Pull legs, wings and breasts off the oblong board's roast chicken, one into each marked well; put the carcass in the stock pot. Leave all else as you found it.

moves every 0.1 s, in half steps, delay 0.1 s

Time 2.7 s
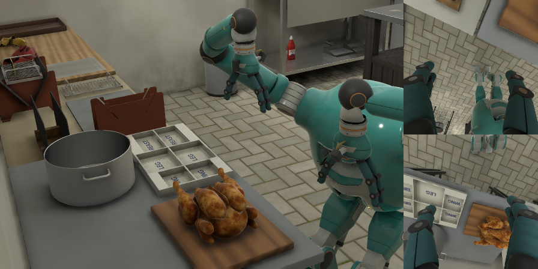C525 R525637605500600499570499428126t500425646i512574647m488574647e503615667 L576661513501600500430500572126t500575645i512426647m488426647e648624513

hold
L500484500
L500460500
L500444500
L502442501
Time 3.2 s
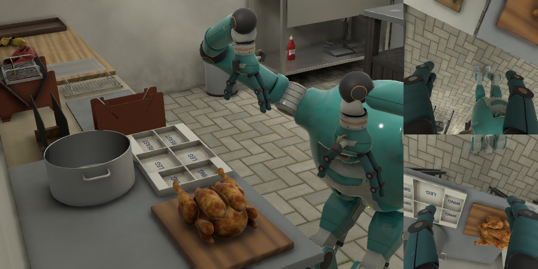C525 R525637605500600499570499428126t500425646i512574647m488574647e503615667 L576656513501600500430500571126t500575645i512426647m488426647e647623514

L502456501
L500480500
hold
hold
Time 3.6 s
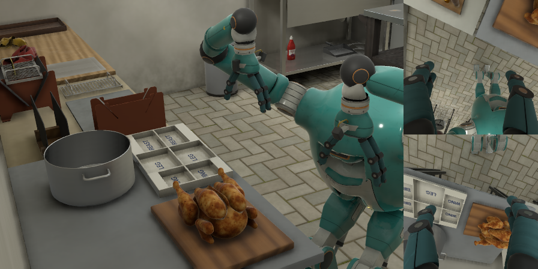C525 R525637605500600499570499428126t500425646i512574647m488574647e503615667 L576648514501600500430500572126t500575645i512426647m488426647e645620515

hold
B502501496
B508504486
B517507472
B525511458
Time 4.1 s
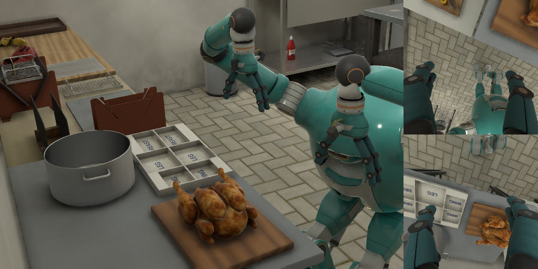C525 R523637606500600499568499426126t500425646i512574647m488574647e503615668 L572648513501600500432500573126t500575645i512426647m488426647e642620514

B532514447
B538515438
B541516432
B543517427
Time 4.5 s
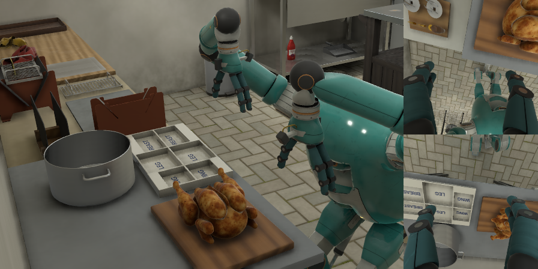C525 R511637609500600499554499416126t500425646i512574647m488574647e502615673 L544648509501600500445500584126t500575645i512426647m488426647e616620500

B543517427
B543517429
B540516434
B535514441
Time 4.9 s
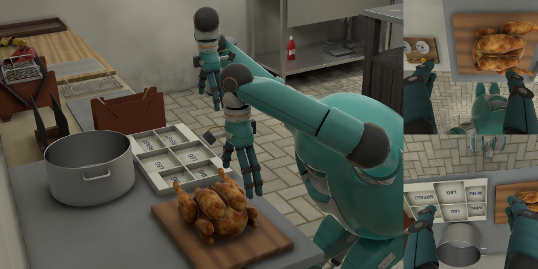C525 R497637617500600499535499406126t500425646i512574647m488574647e503615682 L508648513501600500465500594126t500575645i512426647m488426647e576620488

B528512451
B521509464
B513506477
hold
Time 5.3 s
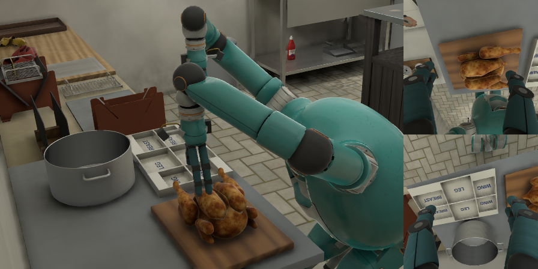C525 R490637623500600499522499402126t500425646i512574647m488574647e504615687 L486648519501600500478500598126t500575645i512426647m488426647e547620485

hold
hold
hold
hold
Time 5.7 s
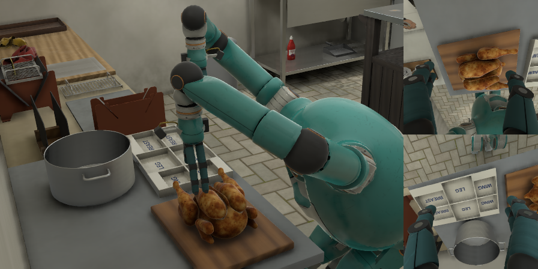C525 R490637624500600499521499402126t500425646i512574647m488574647e505615688 L485648519501600500479500598126t500575645i512426647m488426647e544620485

hold
hold
hold
R500490500e500492500 L500490500e489508498
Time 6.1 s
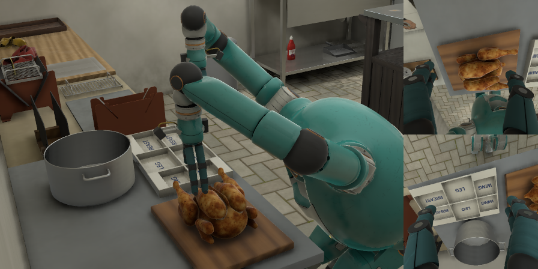C525 R490637624500600499521499402126t500425646i512574647m488574647e505615688 L485648519501600500479500598126t500575645i512426647m488426647e544620485

R502474501e503476499 L502472501e485502497
R503458499499500502500e507462500 L503458499499500502500e493478500
R503448499e508454495 L503448499e501460506
R502448501e508454495 L502448501e502454508
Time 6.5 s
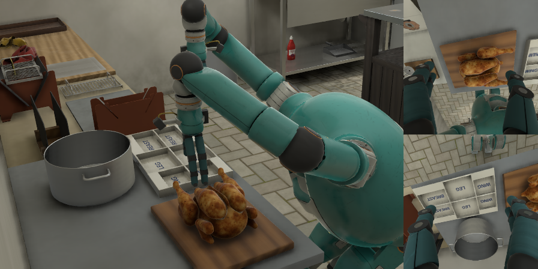C525 R490630624499600499521499402126t500425646i512574647m488574647e506610688 L485641519500600499479501598126t500575645i512426647m488426647e542619484

R500452500e509454497 L499450502e502454508
R500458500e508456498 L497458501e503456507
R500460500e506460499 L500462500e504460505
R498462499e504462498 L500462500e502462504
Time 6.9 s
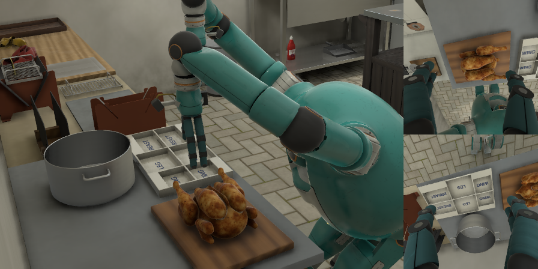C525 R490619624499600499521499402126t500425646i512574647m488574647e507600687 L485630519500600499479501598126t500575645i512426647m488426647e543608486

R497474501e502466501 L498474499e504466500
R496490500501500498500e501478503 L496492500501500498500e503478499
Le498494499
hold
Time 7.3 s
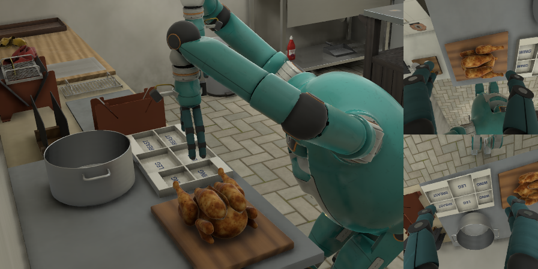C525 R490615624499600499521499402126t500425646i512574647m488574647e508593687 L485626519500600500479500598126t500575645i512426647m488426647e543601487

hold
hold
hold
hold
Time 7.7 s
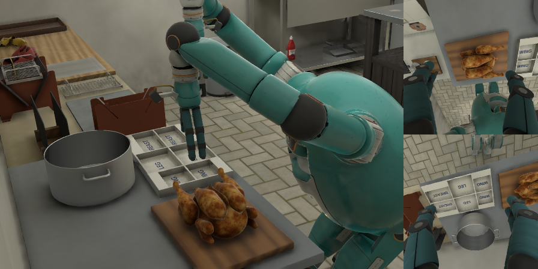C525 R490615624500600499521499402126t500425646i512574647m488574647e508593687 L485626519501600500479500598126t500575645i512426647m488426647e543602487

R500500500
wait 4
Rt500497498i500504498m500504498
Rt500488493i500512494m500512494
Rt500479486i500521487m500521487
Rt500478483i500524484m500524484
Rt500484486
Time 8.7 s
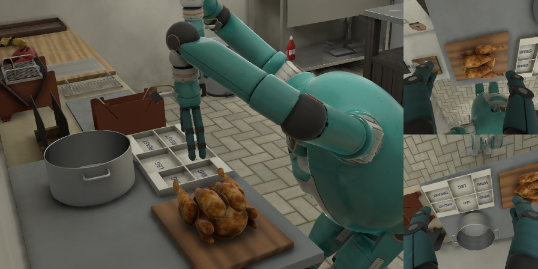C525 R490615624500600499521499402126t500418641i512581643m488581643e508593687 L485626519501600500479500598126t500575645i512426647m488426647e543602487

hold
Ri500504497m500504497
Rt500499499
Rt500502502i500497502m500497502 Lt500497500i500503500m500503500
R503504485500498500500t500510509i500487508m500487508 Lt500489500i500511500m500511500
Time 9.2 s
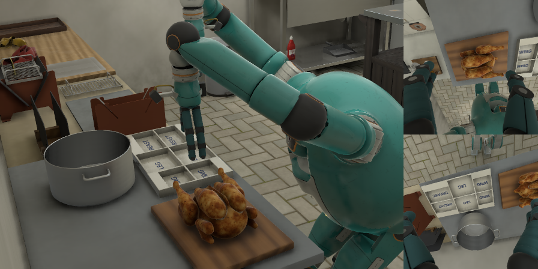C525 R490615624500600499521499402126t500399626i512603628m488603628e508593687 L485626519501600500479500598126t500575645i512426647m488426647e543602487

R507510464t500512510i500487508m500487508 Lt500488500i500512500m500512500
R512520434500494500500t500506505i500500499m500500499 Lt500490500i500511500m500511500
R516528405500492500500t500508505i500494503m500494503 Lt500493500i500511500m500511500
R518534388500490500500t500503503i500495503m500495503e478488417 Lt500494500i500511500m500511500
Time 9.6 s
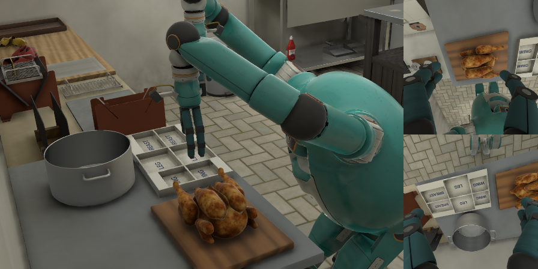C525 R491617616500600499523499403126t500409635i512592635m488592635e506592682 L485626519501600500479500598107t500563646i512439647m488439647e543602487

R520536380500490500500t500507504i500490505m500490505e481488407 Lt500494500i500511500m500511500
R521536378500490500500t500499500i500500501m500500501e486494400 Lt500494500i500511500m500511500
R521538375497488501500t500505503i500497502m500497502e489500395 Lt500493500i500511500m500511500
R520536377497488501500t500515507i500490505m500490505e495504392 Lt500492500i500511500m500511500
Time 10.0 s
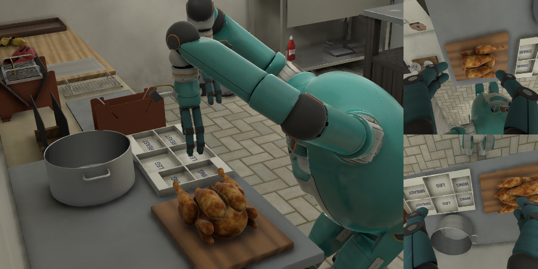C525 R496625590500600500530500405126t500414638i512586638m488586638e502590661 L485626519501600500479500598086t500555646i512452647m488452647e543602487

R520536377498490499500t500499499i500500501m500500501e502508390 Lt500491500i500512500m500512500
R520538377500490500500i500503499m500503499e510514385 Lt500491500i500512500m500512500
R521536378499490502500e517520385 Lt500491500i500512500m500512500
R522536381497488501500t500496498e525524388 Lt500491500i500511500m500511500
